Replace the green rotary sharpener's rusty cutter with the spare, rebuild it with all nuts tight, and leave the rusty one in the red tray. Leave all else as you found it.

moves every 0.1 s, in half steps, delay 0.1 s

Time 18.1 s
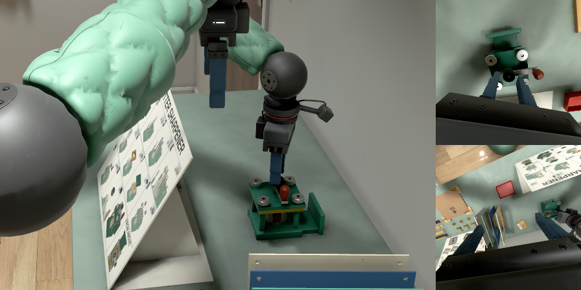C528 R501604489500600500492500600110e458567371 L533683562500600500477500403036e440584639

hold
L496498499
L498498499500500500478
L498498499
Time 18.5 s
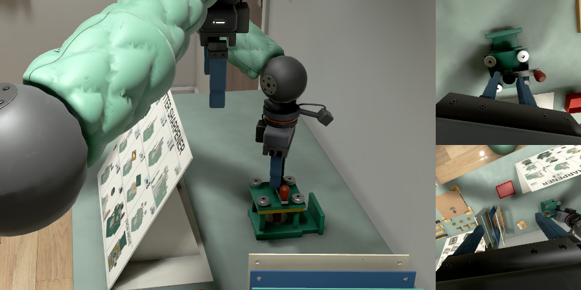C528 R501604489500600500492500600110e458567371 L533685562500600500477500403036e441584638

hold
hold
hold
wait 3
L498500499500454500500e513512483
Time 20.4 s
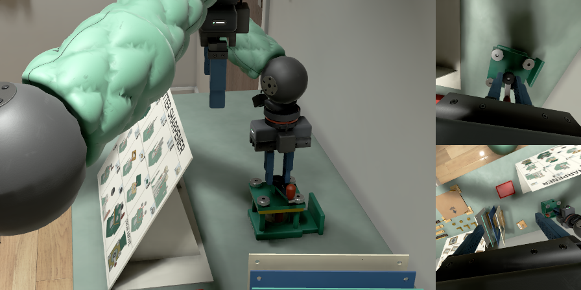C528 R501604489500600500492500600110e458567371 L533685562500600500595500532024e442581637

L495502503500384500500e514504481
L495502503500384500500
L495502503500386500500e514504481
L495502503502386501500
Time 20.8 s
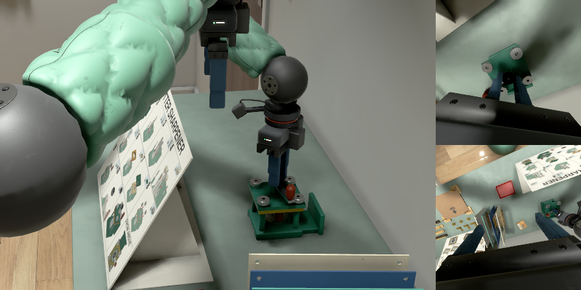C528 R501604489500600500492500600110e458567371 L534685562500600500540500591024e442578636

L496502501502386501500e515498477
L496502501502384501500
L496502501502384501500e515500477
L495502503502386501500
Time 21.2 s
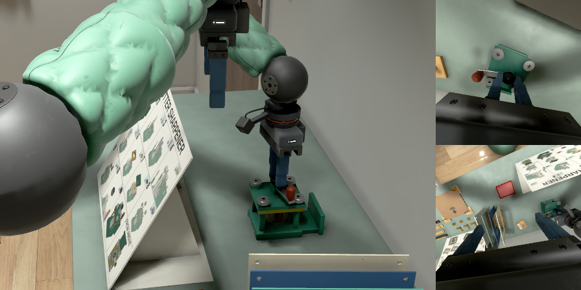C528 R501604489500600500492500600110e458567371 L534685562500600500461500592024e443576635

L496502501502386501500e515502477
L496502501500384500500e515498477
L496502501502388501510
L496500501502420501508
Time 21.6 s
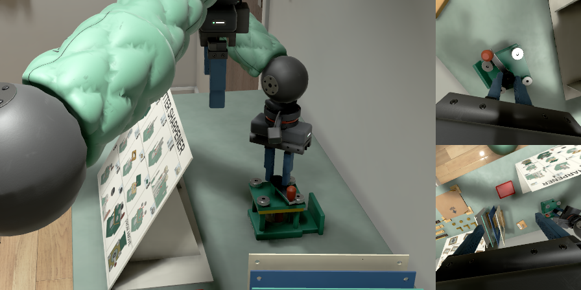C528 R501604489500600500492500600110e458567371 L534685562500600500410500545024e443573633

L496498499502466501500
L496496499500528500500e502554507
L496494499500580500500e497580518
L495498503500608500500
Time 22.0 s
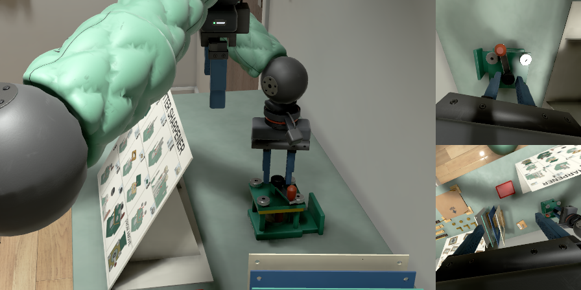C528 R501604489500600500492500600110e458567371 L533685562500600500400500509032e443574634

L498496501500614500500
L498496499500614500500e510524488
L498496499500616500500
L499494498500616500500e510514486
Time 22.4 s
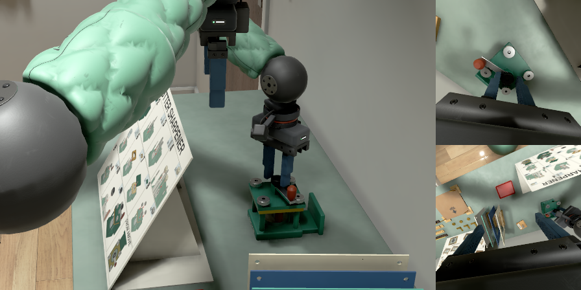C528 R501604489500600500492500600110e458567371 L533685563500600500436500577032e441582638

L498496499500616500500
L498496499500612500500e510516486
L498498501502614501500
L498496499502614501500e510518486
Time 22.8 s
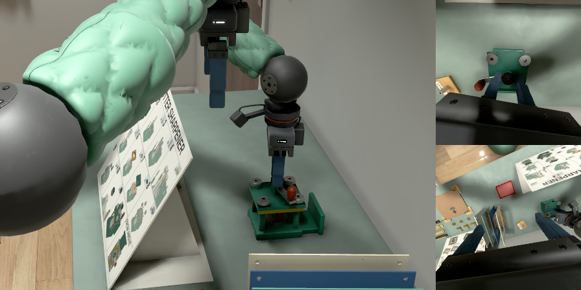C528 R501604489500600500492500600110e458567371 L533685562500600500502500600032e441584638

L498496499500616500500
L498498499500614500500e507516490
L496500499500614500500
L499496498500614500500e513514483
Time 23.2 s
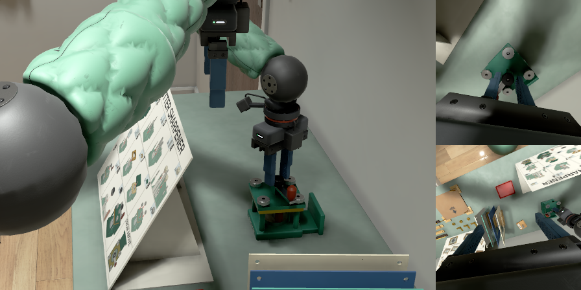C528 R501604489500600500492500600110e458567371 L533685563500600500581500559032e440585639

L498498499500616500500
L498496499500614500500e510516486
L496498499500614500500
L499494498500616500500e510516486
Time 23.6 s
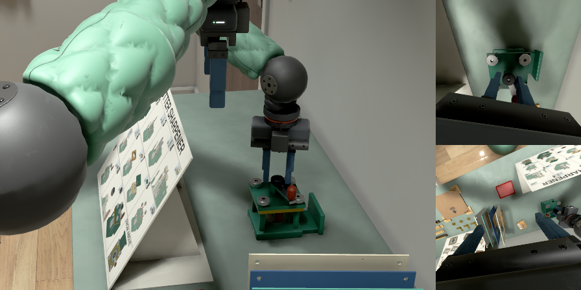C528 R501604489500600500492500600110e458567371 L533685562500600500600500492032e440586639

L498496499500616500500e510514486
L498496499500612500500
L496500499500614500500e510518488
L498498499500616500500
